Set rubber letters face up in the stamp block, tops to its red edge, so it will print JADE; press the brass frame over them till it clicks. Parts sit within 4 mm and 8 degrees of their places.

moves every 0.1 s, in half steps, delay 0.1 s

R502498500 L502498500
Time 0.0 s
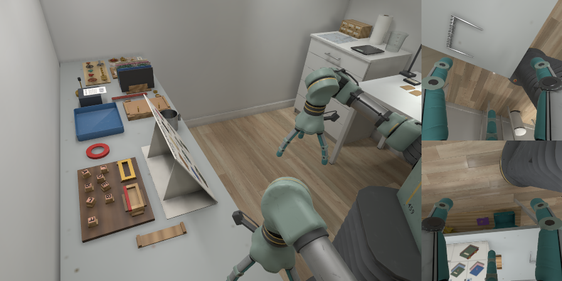C538 R590648424500600500477500403142t500418647i571541647m429541647e627612479 L543654321500600500523500597142t500582647i571459647m429459647e577609261

R502494500 L502494500
R502486500e498490498 L502486500e497490505
R502474500e498476498 L502474500e497476505
R502458500e498462500 L502458500e497462505
R504446499e498450498 L504446499e499450504
R504436499e500442498 L504434499e499442506
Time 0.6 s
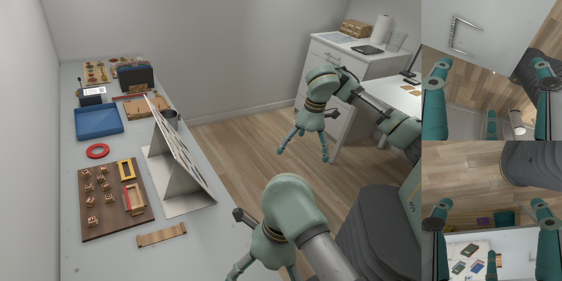C538 R590643424500600500477500403142t500418647i571541647m429541647e627606479 L543649321500600500523500597142t500582647i571459647m429459647e577603261

R502434500e499440496 L504434499e499442506
R502442500e498446498 L502440500e497446507
R502444500e498448498 L502444500e497448505
R502448500e498450500 L502446500e497448505
R502444500e498448498 L502444500e497448505
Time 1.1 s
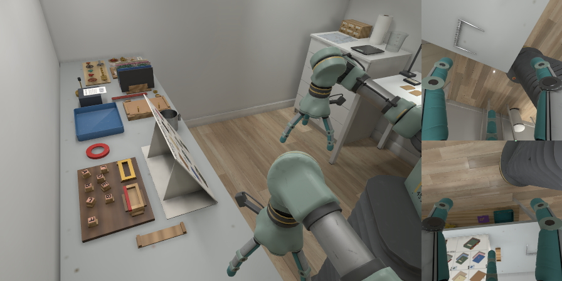C538 R590631424500600500477500403142t500418647i571541647m429541647e627594479 L543637321500600500523500597142t500582647i571459647m429459647e578591261

R504444499e498448498 L502444500e497448505
R504446499e498448498 L502446500e497448505
R502444500e498448498 L502446500e497448505
R502444500e498448498 L504446499e497448505
R502444500e498448498 L504444499e497448505
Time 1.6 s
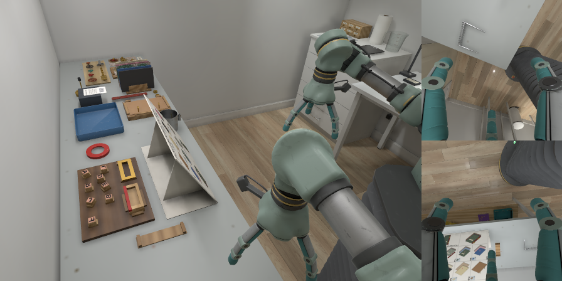C538 R590620424500600500477500403142t500418647i571541647m429541647e627583479 L543626321500600500523500597142t500582647i571459647m429459647e578580261

R502446500e498448498 L504444499e497448505
R504446499e498448498 L502444500e497448505
R504446499e498448498 L502444500e497448505
R504446499e498448498 L502446500e497448505
R502446500e498448498 L502446500e497448505
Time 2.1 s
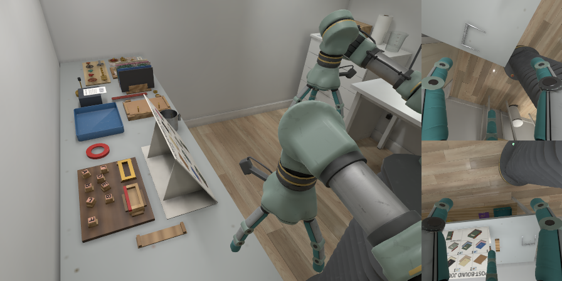C538 R590609424500600500477500403142t500418647i571541647m429541647e627572479 L543614321500600500523500597142t500582647i571459647m429459647e578569261

R502450500e498452500 L504450499e497452505
R502460500e496460501 L504460499e494458503
R502474500 L504474499
hold
hold
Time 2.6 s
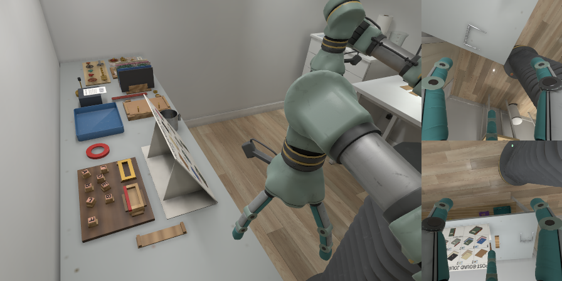C538 R590600424500600500477500403142t500418647i571541647m429541647e627564479 L543606321500600500523500597142t500582647i571459647m429459647e577561261

hold
L502494502
R504494499
hold
hold
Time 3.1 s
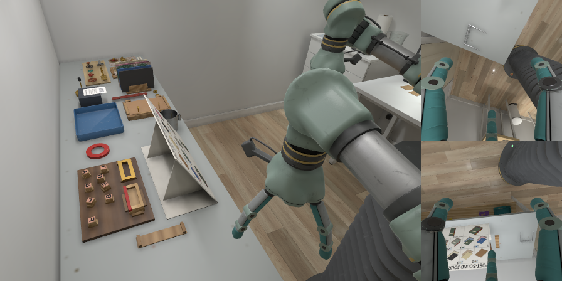C538 R590600424500600500477500403142t500418647i571541647m429541647e627564479 L543606321500600500523500597142t500582647i571459647m429459647e577561261

B502499499
B506498496
B512496493
B517494490
B521492487
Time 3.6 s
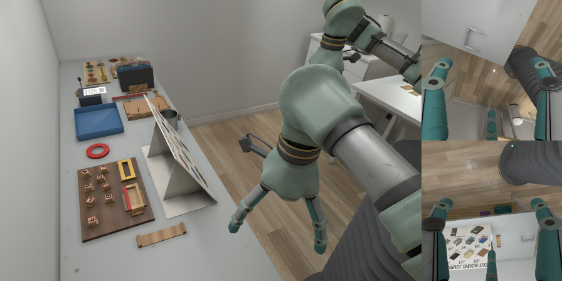C538 R588600427500600500475500403142t500418647i571541647m429541647e625564482 L539606325500600500525500597142t500582647i571459647m429459647e572561265

B525490484
B530488481
B534486479
B537485477
B541484475
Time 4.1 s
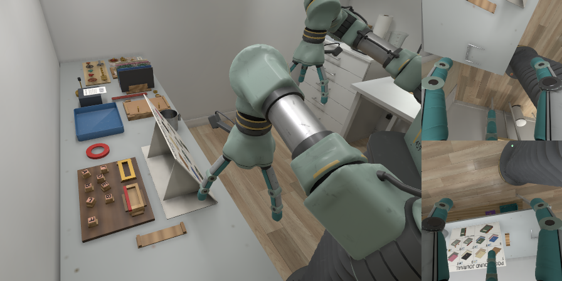C538 R579600443500600500469500405142t500418647i571541647m429541647e621564495 L524606344500600500531500595142t500582647i571459647m429459647e553561282

B545483472
B548481470
B550480469
B552479468
B554478466
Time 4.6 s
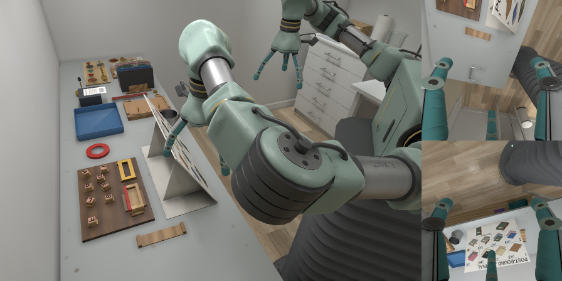C538 R568600468500600500459500409142t500418647i571541647m429541647e615564516 L503606376500600500541500591142t500582647i571459647m429459647e526561311

B556477465
L504496500 B557476464
B557476464
B558476464
B558477464
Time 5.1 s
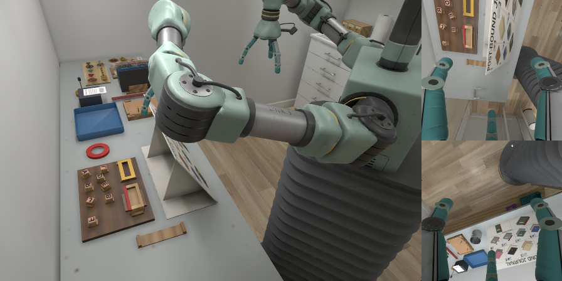C538 R558600504500600500447500415142t500418647i571541647m429541647e611564541 L481606421500600500553500585142t500582647i571459647m429459647e497561349

B557477464
B556477465
B555478466
B553479467
B551479468
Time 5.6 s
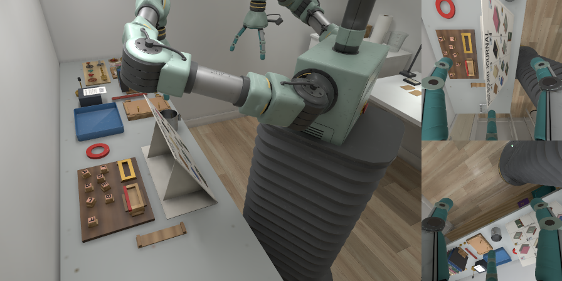C538 R554600532500600500438500422142t500418647i571541647m429541647e611564566 L468606459500600500562500578142t500582647i571459647m429459647e474561389

B549480469
B546481471
B543483473
B539484476
B535486478
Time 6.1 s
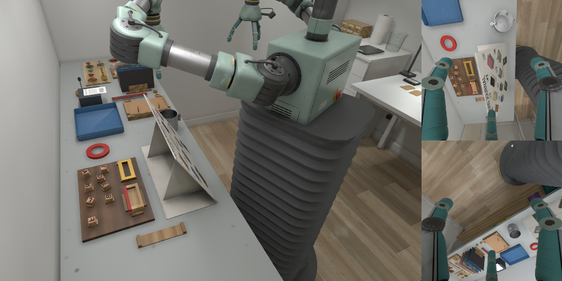C538 R552600559500600500430500428142t500418647i571541647m429541647e613564587 L460606494500600500570500572142t500582647i571459647m429459647e459561424

B531488480
B528490483
B523491486
B518493489
B514495491
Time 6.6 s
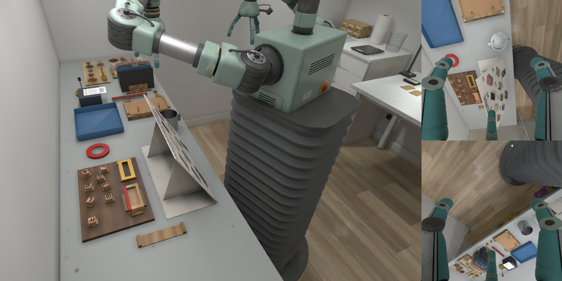C538 R553600574500600500426500432142t500418647i571541647m429541647e615564598 L457606514500600500574500568142t500582647i571459647m429459647e452561445

B509497494
hold
hold
hold
Lt500496499i495503500m505503500
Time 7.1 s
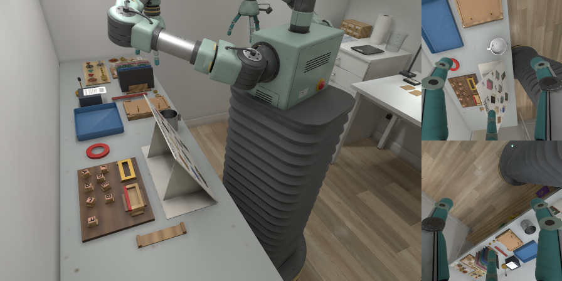C538 R553600575500600500426500433142t500418647i571541647m429541647e615564600 L457606517500600500574500567142t500582647i571459647m429459647e450561448

Lt500483505i482511505m518511505
Lt500477506i474515506m526515506
Lt500478504i474515504m526515504
Lt500486501i474515501m526515501
Lt500491499i474515497m526515497
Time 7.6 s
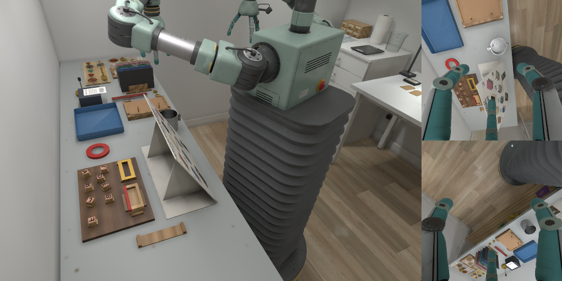C538 R553600576500600500426500433142t500418647i571541647m429541647e615564600 L456606518500600500574500567083t500555652i540477652m460477652e451561449

Lt500491498i475514495m525514495
Lt500488497i483510495m517510495
Lt500488496
hold
Lt500496498
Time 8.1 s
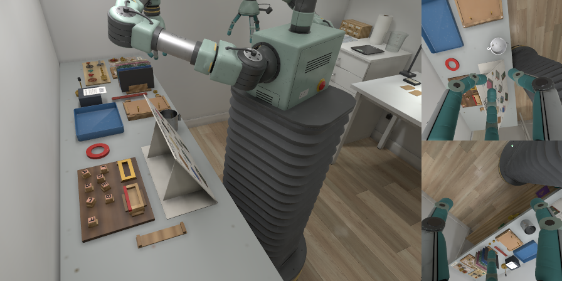C538 R553600576500600500426500433142t500418647i571541647m429541647e615564600 L456606517500600500574500567034t500538647i516491647m484491647e451561448

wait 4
L503496497
hold
L504496499
L504496499
hold
hold
hold
L494500476500496500500
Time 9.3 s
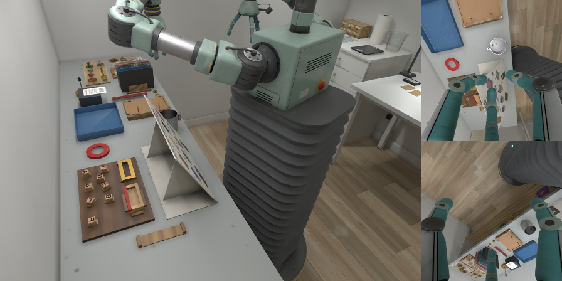C538 R553600576500600500426500433142t500418647i571541647m429541647e615564600 L457606517500600500574500567033t500538647i516491647m484491647e451561449

L484506450500492500500
L467512408500488500500
L455518378500484500500
L446520356500480500500
L445522349500478500500
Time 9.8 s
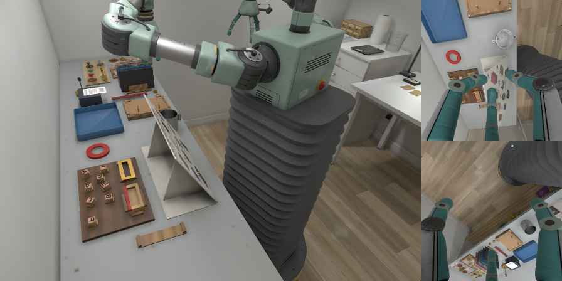C538 R553600576500600500426500433142t500418647i571541647m429541647e615564600 L450609500500600500568500573033t500538647i516491647m485491647e450565431

L444522348500478500500
L444522348500478500500
L445524349500478500500
L445526349499478501500
L446534351499478501500
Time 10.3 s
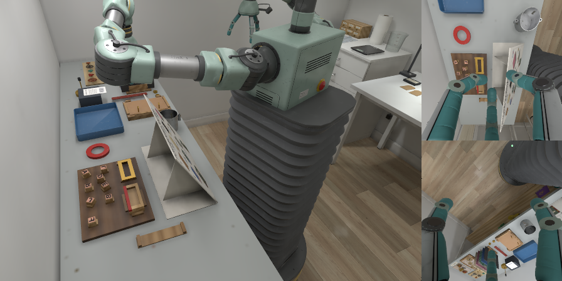C538 R553600576500600500426500433142t500418647i571541647m429541647e615564600 L436615465500600501554499584033t500538647i516491647m485491647e455573402

L446544354499478501500
L447556358499478499500
L450568364499478499500
L453582369499478501500
L457592377499478501500
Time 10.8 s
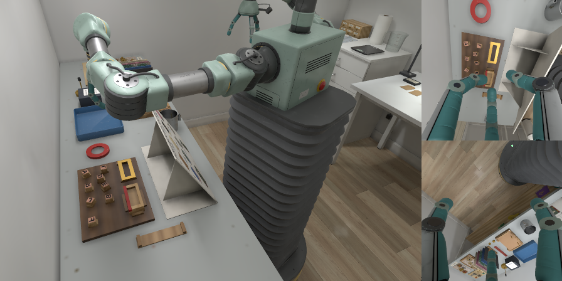C538 R553600575500600500426500433142t500418647i571541647m429541647e615564600 L425629436501600501540499591033t500538647i516491647m485491647e466584383

L459602382499480501500
L460608390499480501500
L462614394499482501500e532530470
L463616395500482503500
L466616401501482501500
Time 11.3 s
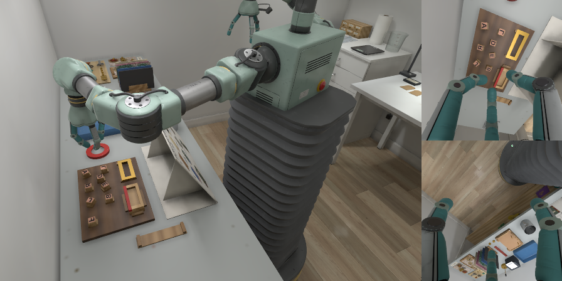C538 R553600576500600500426500433142t500418647i571541647m429541647e615564600 L416652414501600500527500596033t500538647i515491647m485491647e474591374

L468616410501482501500
L475618425499484501500
L480616443499488501500e477488522
L487612460499490501500e466484534
L491602473500492503500e460486540
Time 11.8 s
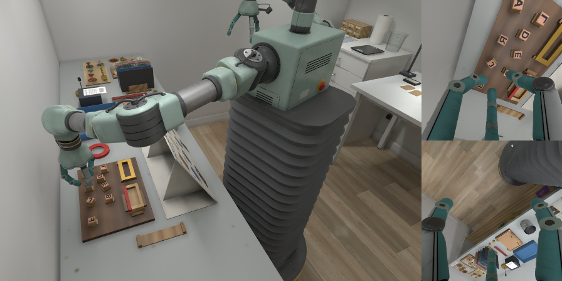C538 R553600575500600500426500433142t500418647i571541647m429541647e615564600 L411675401501600500518500598033t500538647i515491647m485491647e472591376

L495584483500494503500
L498560489500496503500
L500532494
L503512497
hold
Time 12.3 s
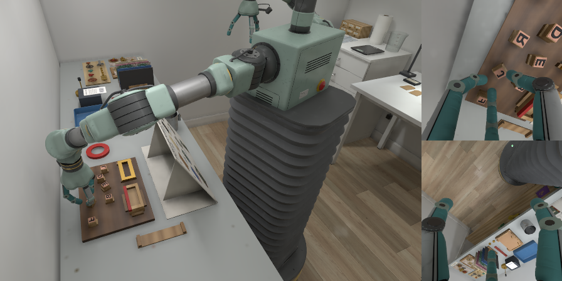C538 R553600576500600500426500433142t500418647i571541647m429541647e615564600 L410688398500600500515500599033t500538647i515491647m485491647e467590381

hold
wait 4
L503494503
hold
hold
hold
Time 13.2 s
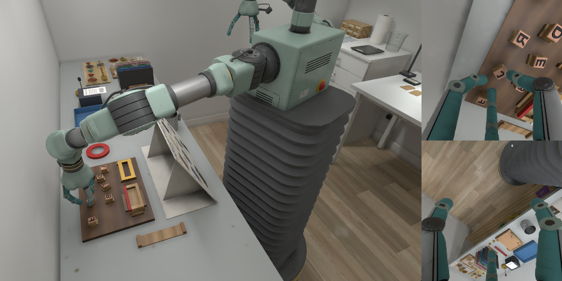C538 R553600575500600500426500433142t500418647i571541647m429541647e615564600 L410688398500600500515500599033t500538647i515491647m485491647e467590381

L504510507501498501500
L505522512
L505534512
L504532507
L504522502
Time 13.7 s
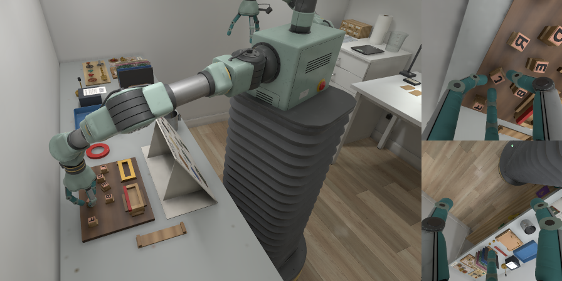C538 R553600576500600500426500433142t500418647i571541647m429541647e615564600 L410693400500600500514500599033t500538647i515491647m485491647e465591384

hold
L504500499
L504496499500500500500
hold
L503496500
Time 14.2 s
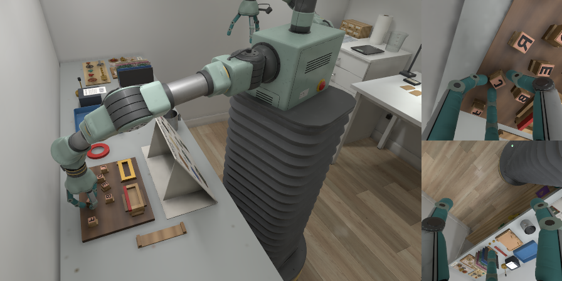C538 R553600575500600500426500433142t500418647i571541647m429541647e615564600 L410694400500600500514500599033t500538647i515491647m485491647e464591385

hold
hold
Lt500489500i493504500m507504500
hold
Li493504500m507504500
Lt500496499i495503499m505503499
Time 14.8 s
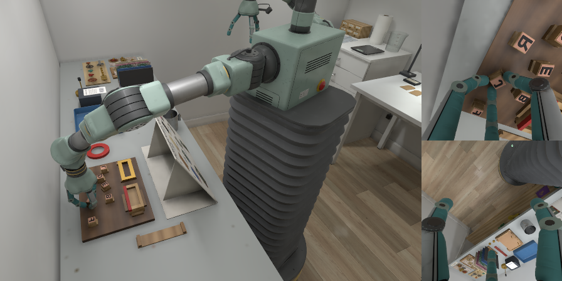C538 R553600576500600500426500433142t500418647i571541647m429541647e615564600 L410694400500600500514500599020t500529647i511494647m489494647e464591386

Lt500494499i493504498m507505498
Lt500491498i491506497m509506497
Lt500489497i492507497m510508496
Lt500487496i493507496m510509494
Lt500485495i494508495m510510492
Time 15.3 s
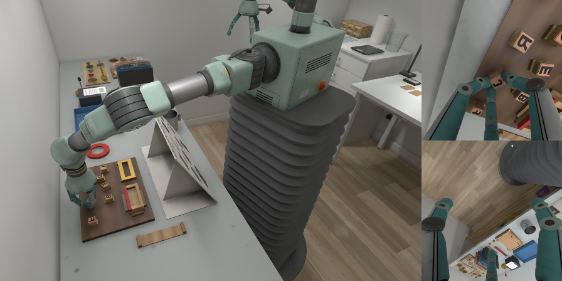C538 R553600576500600500426500433142t500418647i571541647m429541647e615564600 L410694400500600500514500599014t500529647i506495648m493494649e464591386

Lt500484494i497507495m507510493
hold
hold
hold
L503476500
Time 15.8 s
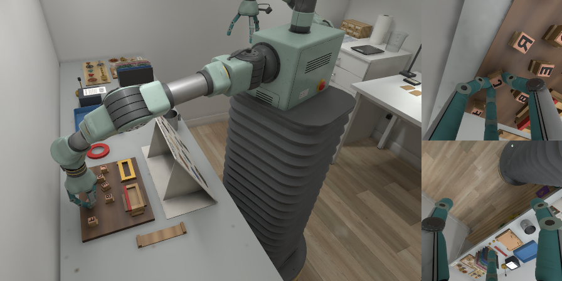C538 R553600576500600500426500433142t500418647i571541647m429541647e615564600 L410694400500600500514500599014t500528647i507495646m494495647e464591386

L507456502500502500500
L517436506500510500500
L533430513500526500500
Re497500500 L564446525500554500500e547494445
L592470540500580500500e546492449
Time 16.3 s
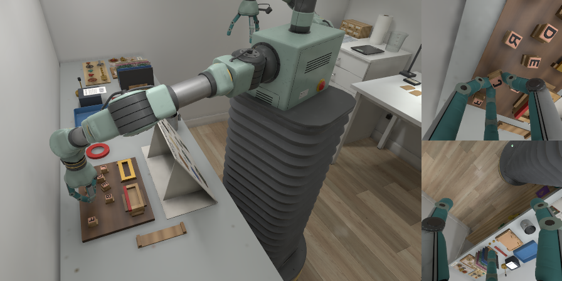C538 R553600575500600500426500433142t500418647i571541647m429541647e615564600 L413685401500600500522500597014t500528647i507495646m494494647e471590377

L613490548500598500500e544492456
L616498551500602500500
L604502548501592499500
L589508540501576499500
L565512529501556499500
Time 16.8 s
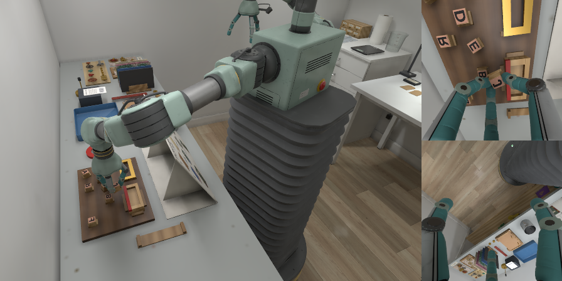C538 R553600576500600500426500433142t500418647i571541647m429541647e615564600 L434684411500600500577500563014t500528647i507495646m494495647e479589369

L547512519501538499500
L525508509
hold
L504498502500502500500
hold
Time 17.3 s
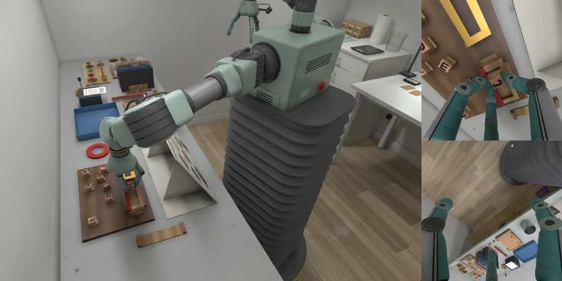C538 R553600575500600500426500433142t500418647i571541647m429541647e615564600 L442686414501600501589499545014t500528647i507495646m494495647e479588369

L503496500
hold
hold
L503498500
L501498499
hold
L501498499
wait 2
L503498500501500501500
L500502500
L500506500
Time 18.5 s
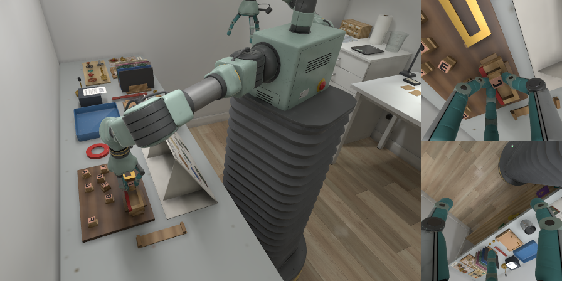C538 R553600576500600500426500433142t500418647i571541647m429541647e615564600 L441687414500600501590499545014t500528647i507495646m494495647e479588369

L500510500
L501512501
L501512501
L503510503
L501506501
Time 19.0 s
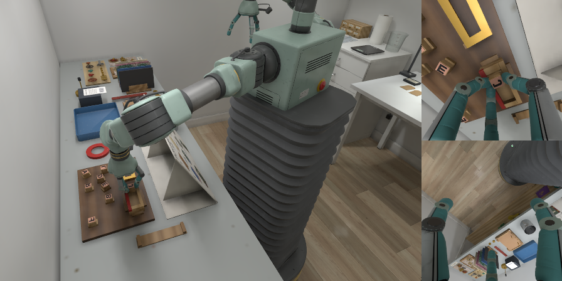C538 R553600576500600500426500433142t500418647i571541647m429541647e615564600 L441689414500600501589499545014t500528647i507495646m494494647e478589370

hold
hold
L503498500
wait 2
Lt500515500i507496500m493496500
Lt500514499
Lt500514499i507496500m493496500
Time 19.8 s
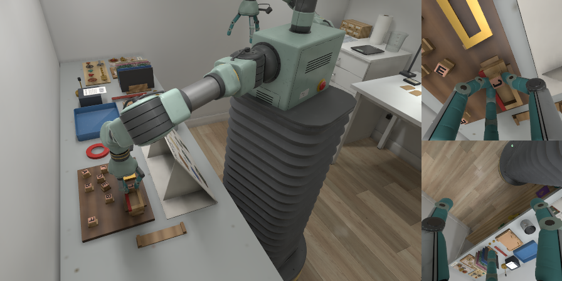C538 R553600576500600500426500433142t500418647i571541647m429541647e615564600 L441690415500600501589499545020t500533647i509494646m492494646e477589371

Lt500511499i507496500m492495500
Lt500501500i503498500m491495501
Lt500496501m495497502
Lt500494501i499500501m501500502
Lm507504501
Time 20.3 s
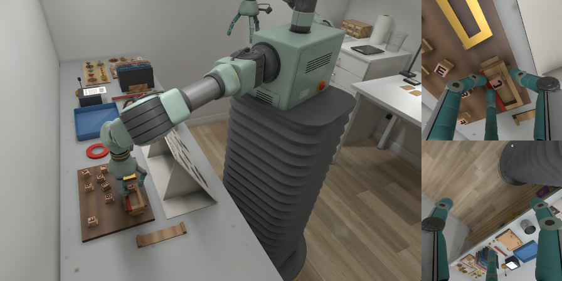C538 R553600576500600500426500433142t500418647i571541647m429541647e615564600 L441690415500600501589499545037t500541647i516490646m483489647e477589370

Lm507504501
Lt500499500m508504500
Lm507503499
Lm504502499
Lm499499498
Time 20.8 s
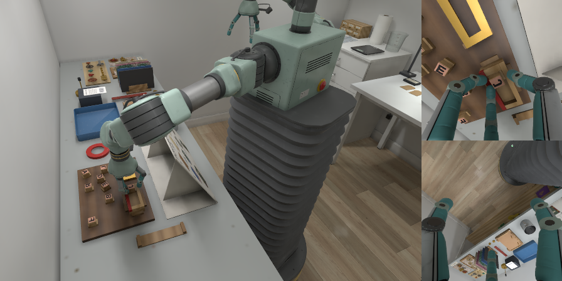C538 R553600575500600500426500433142t500418647i571541647m429541647e615564600 L441690414500600501589499545028t500539647i515490647m492493647e477589370

Lm493496500
L503488500i500500499m493496499
L503468500m494497501
L487452507500498500500i501501500m498500501
L460446518500494500500t500499500
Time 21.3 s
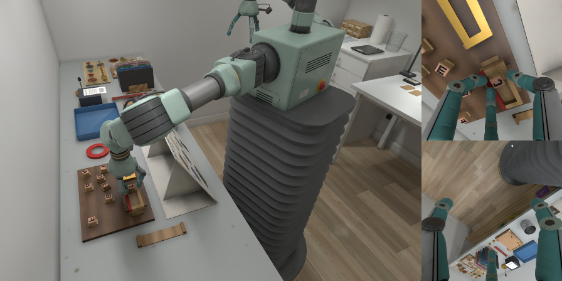C538 R553600575500600500426500433142t500418647i571541647m429541647e615564600 L441687415500600501589499545033t500539647i514491646m486490647e479588369

L424456532500490500500m500501500
L393474547500486500500
L375490556500484500500
L368498560499482501500m499501500
L369500559499482501500
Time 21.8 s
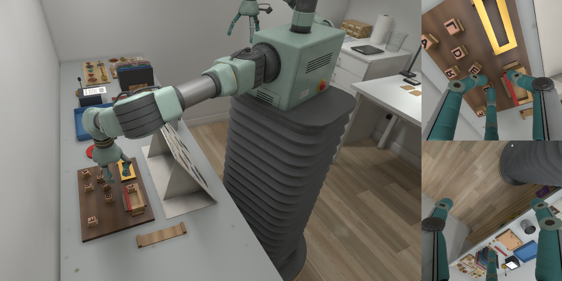C538 R553600576500600500426500433142t500418647i571541647m429541647e615564600 L422682422501600501586499552032t500538647i515491646m486491647e466589382

L370500557499484501500e419508630
L382508552500484503500e427516633
L398520546500488503500
L422530534500490503500
L448532521499494501500
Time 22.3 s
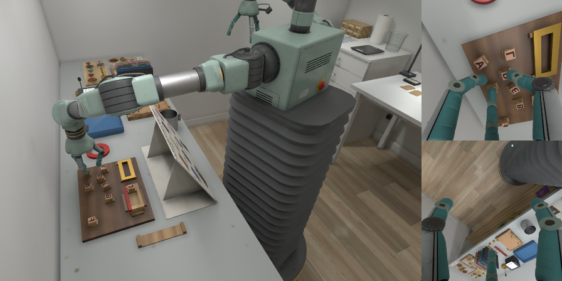C538 R553600576500600500426500433142t500418647i571541647m429541647e615564600 L397685433501600501579499561032t500538647i515491646m485492647e452593407

L470522512
hold
L499502501
hold
hold
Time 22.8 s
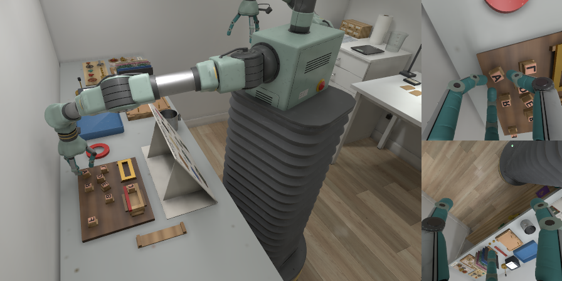C538 R553600575500600500426500433142t500418647i571541647m429541647e615564600 L392689436501600500578499563032t500538647i515491646m485492647e451597414

hold
L503508497499498501500
L504520496
L504528496
L504526499501498501500
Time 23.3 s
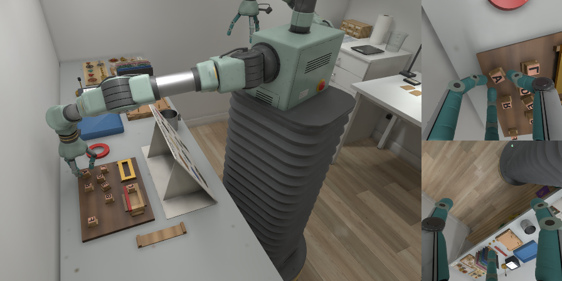C538 R553600576500600500426500433142t500418647i571541647m429541647e615564600 L392692435500600499577500563032t500538647i515491646m485492647e451599415

L504516499
L504506499
hold
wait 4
L506494500
hold
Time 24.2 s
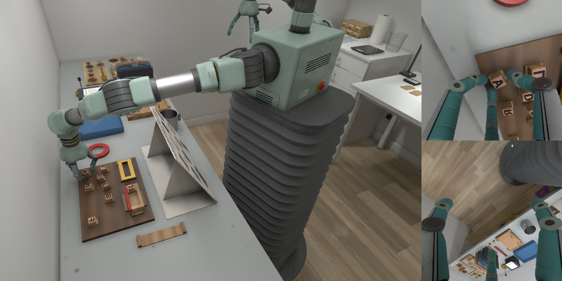C538 R553600576500600500426500433142t500418647i571541647m429541647e615564600 L392695435500600500577500564032t500538647i515491646m485492647e451600416

hold
L503496500
hold
hold
Lt500490500i493504501m508504500
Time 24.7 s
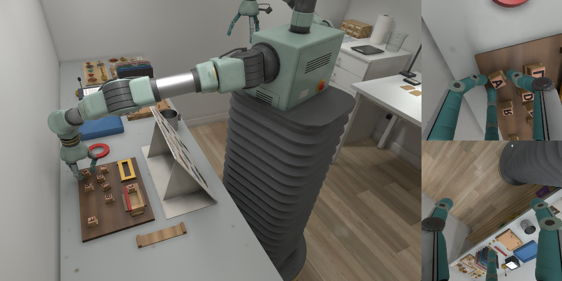C538 R553600576500600500426500433142t500418647i571541647m429541647e615564600 L392694435500600500577500564032t500538647i515491646m485492647e451600416

Lt500489500
Li493504500
Lt500495499
Lt500493498i494504497m504503498
Lt500491497i492507496m505505497
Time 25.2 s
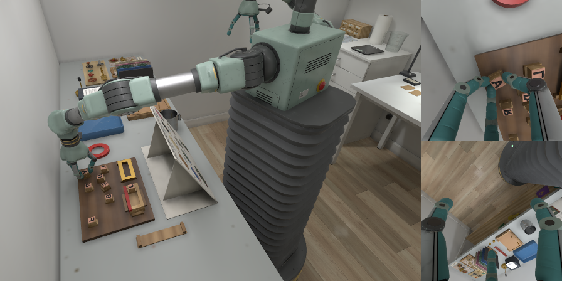C538 R553600576500600500426500433142t500418647i571541647m429541647e615564600 L392694435500600500577500564017t500529647i509494648m492494647e451600416

Lt500489496i491509494m505506496
Lt500488496i491510494m505508496
Lt500487495i492511493m505508496
Lt500485495i492512493m505509496
hold
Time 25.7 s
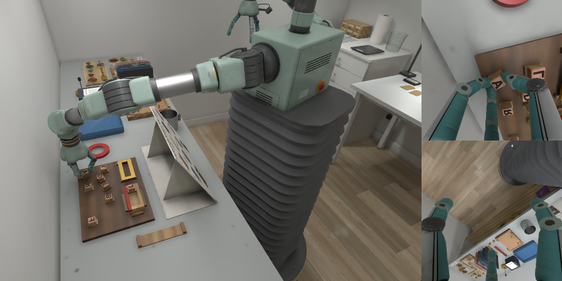C538 R553600576500600500426500433142t500418647i571541647m429541647e615564600 L392694435500600500577500564014t500528647i506495647m493496647e451600416

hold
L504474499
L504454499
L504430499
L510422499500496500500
